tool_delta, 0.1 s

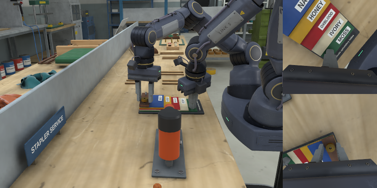R 5 336 891, 0 100 0, -93 0 38, 35. L 178 362 878, 2 97 26, 87 -14 47, 0. Base. Camera 388, -1 34 94, 100 2 0

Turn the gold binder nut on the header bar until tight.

R500500500500500438500 L499499506500500500501 B500500500
